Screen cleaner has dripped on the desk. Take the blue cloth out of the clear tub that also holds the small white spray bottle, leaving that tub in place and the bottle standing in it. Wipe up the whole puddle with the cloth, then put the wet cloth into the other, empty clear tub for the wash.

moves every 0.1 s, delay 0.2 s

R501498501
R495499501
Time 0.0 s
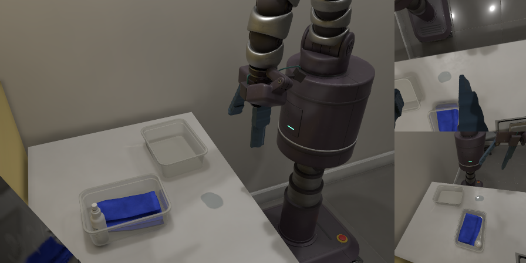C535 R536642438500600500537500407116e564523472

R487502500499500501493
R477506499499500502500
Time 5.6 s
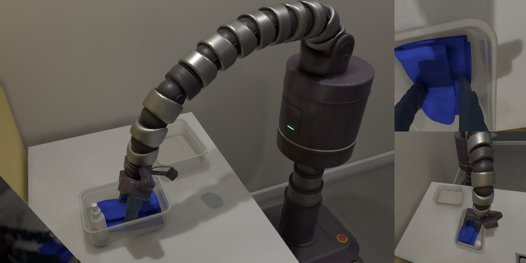C535 R448704429476597491534500406075e506594465

hold
hold
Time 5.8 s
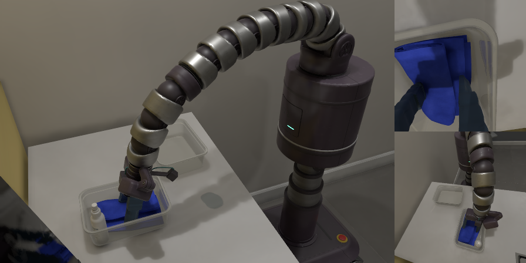C535 R448704429475597492534500406075e506594465

hold
hold
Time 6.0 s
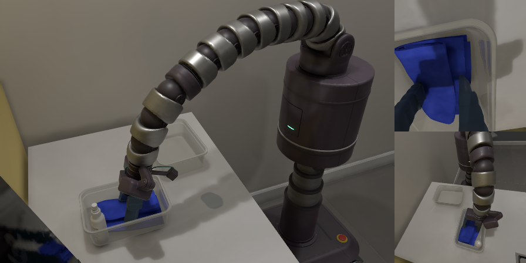C535 R448704428476597492534500406075e506594465

hold
R501499502499500500486
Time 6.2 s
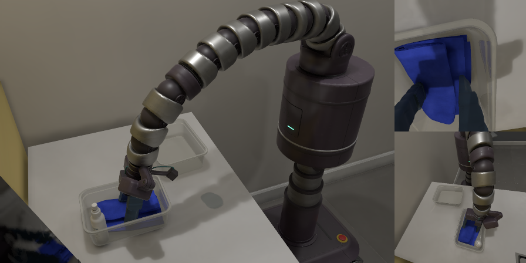C535 R448704429476597491534500406075e506594465

R500499503499500500470
hold
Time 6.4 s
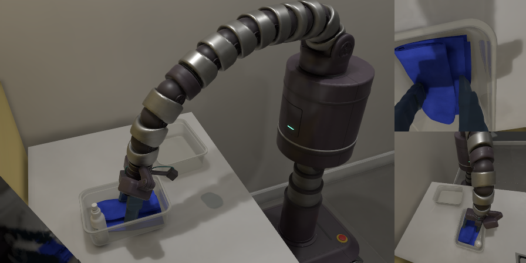C535 R448704429475597491534500406075e506594465

R500500503500500499466
R500500503
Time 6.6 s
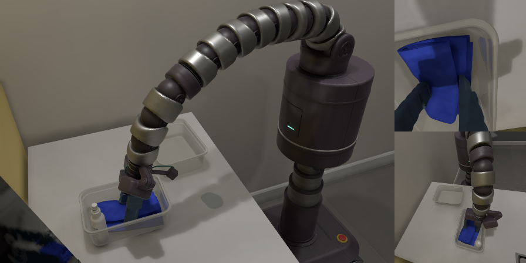C535 R448704429475597491534500406047e506594465

R500500503499500500482
R500499503
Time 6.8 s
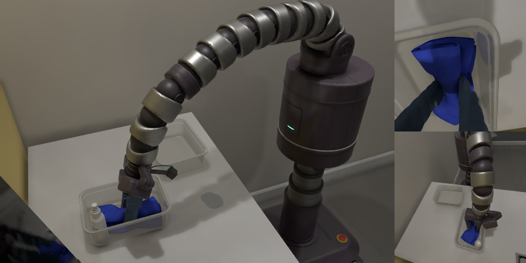C535 R448704429476597492534500406032e506594466

R500499503500500500474
R500500503
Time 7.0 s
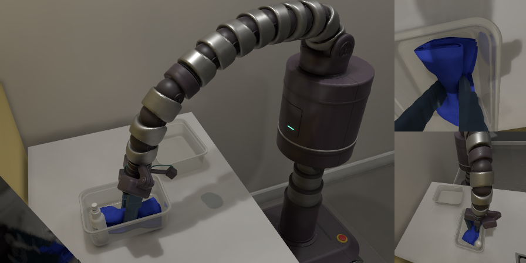C535 R447704430476597491534500406023e506594466

R500500503
hold
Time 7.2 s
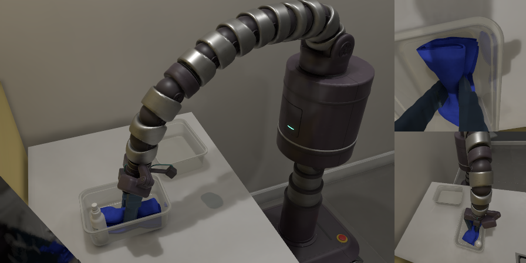C535 R447704430476597491534500406022e505594466

hold
R501499502
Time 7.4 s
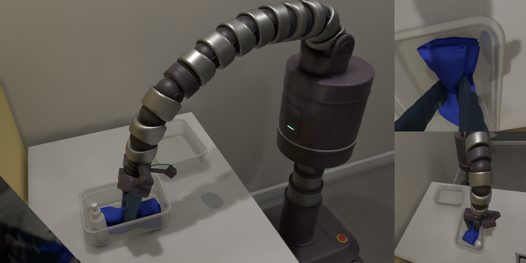C535 R447704431476597491534500406022e505594467

hold
hold
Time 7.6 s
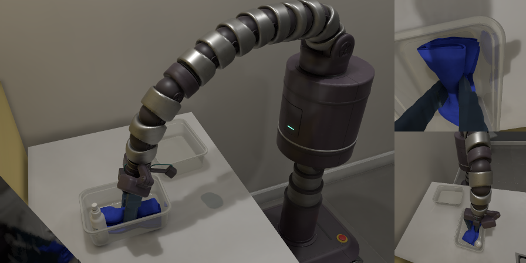C535 R447704431476597491534500406022e505593467

hold
R502490502
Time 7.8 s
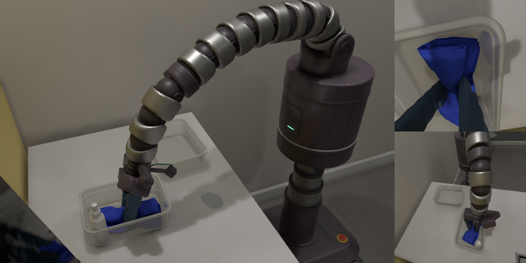C535 R447704431476597491534500406022e505593467

R504479502
R505466502
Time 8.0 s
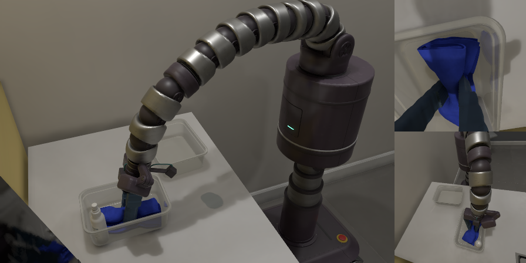C535 R447703431476597491534500406022e506592467

R506456502
R508451502
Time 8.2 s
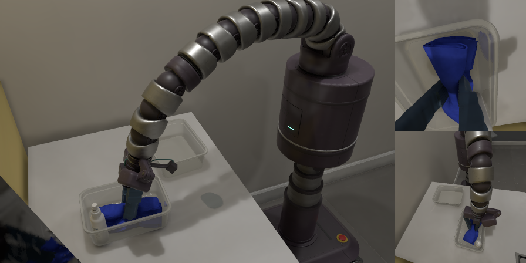C535 R448696431475596490534499406022e507585467

R511449501
R521454503
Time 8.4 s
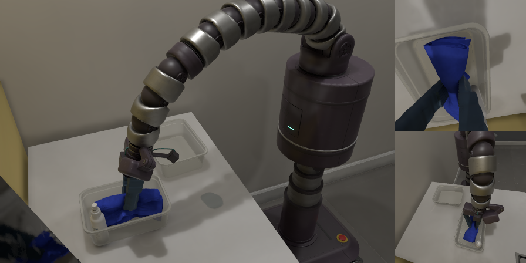C535 R450686431475596490534499406022e509576468

R531460504501500498500
R543473506502500497500
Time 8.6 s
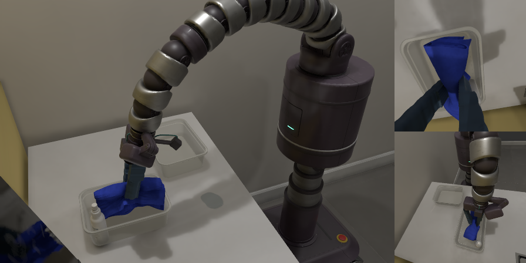C535 R454676432475596490534499406022e513566469

R550486506502500497500
R555495507502500497500
